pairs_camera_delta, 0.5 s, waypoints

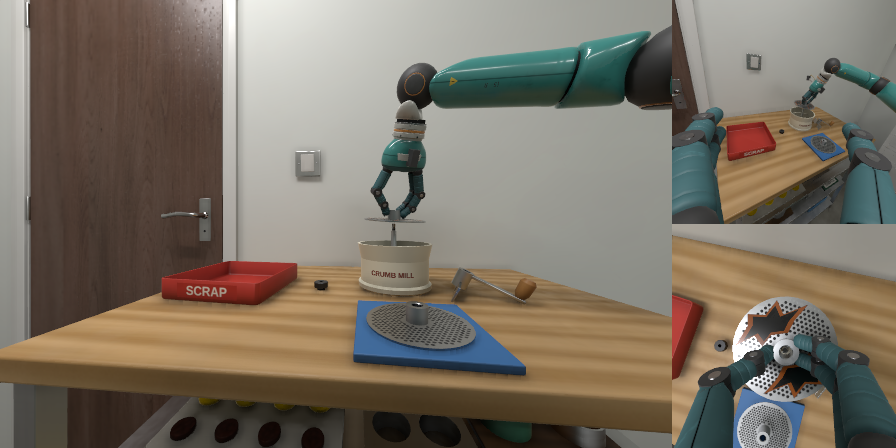R 129 -32 499, -7 91 41, 98 0 18, 19, tips 0 -18 145, 12 18 146, -12 18 146. L -308 -177 145, 59 7 81, 81 -8 -58, 126, tips 0 75 145, 12 -74 147, -12 -74 147. Base. Head -25 0. Camera 141, 0 -100 0

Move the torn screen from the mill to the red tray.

R: position x=-1 y=-10 z=+0 rotation rx=+0.0 ry=+0.0 rz=-0.1 grip=-15 thumb thumb_x=+0 thumb_y=+19 thumb_z=-8 index index_x=+0 index_y=-14 index_z=-5 middle middle_x=+0 middle_y=-16 middle_z=-6 | base forward=+0 left=+0 turn_left=+0.0 | head pan=+0.0 tilt=-0.1
